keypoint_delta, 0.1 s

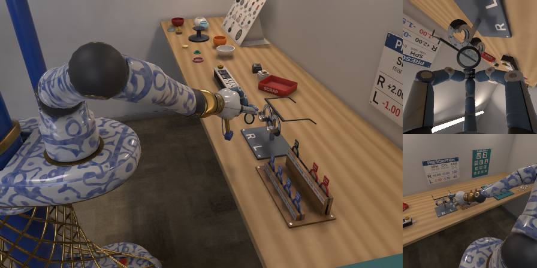R 131 505 936, 66 38 65, -70 0 71, 12, tips 0 -18 132, 16 9 132, -4 3 131. Camera 680, -1 55 84, 100 2 0

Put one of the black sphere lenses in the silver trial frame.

R496508516508481498528478484t500503498i496496496m501500499
